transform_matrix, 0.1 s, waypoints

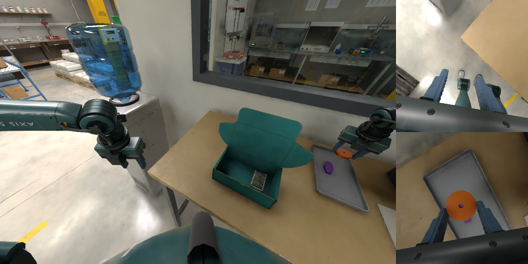R 501 -604 106, 20 -19 -96, -70 -72 0, 52. L 376 223 162, 14 1 -99, 0 -100 -1, 50. Base. Head 2 40. Camera 114 2 526, 77 2 -64, 3 -100 0
right matrix: 0.690 -0.697 0.196 0.501 -0.670 -0.717 -0.194 -0.604 0.275 0.003 -0.961 0.106; gripper: 0.052
left matrix: 0.991 0.003 0.137 0.376 0.002 -1.000 0.009 0.223 0.137 -0.008 -0.991 0.162; gripper: 0.050
base: 0.000 0.000 0.000
head: 0.028 0.698

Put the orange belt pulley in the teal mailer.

right matrix: 0.678 -0.709 0.192 0.442 -0.683 -0.705 -0.193 -0.552 0.272 0.000 -0.962 0.111; gripper: 0.046
left matrix: 0.990 0.003 0.138 0.375 0.002 -1.000 0.009 0.223 0.138 -0.008 -0.990 0.162
base: 0.001 0.000 0.000
head: 0.029 0.696
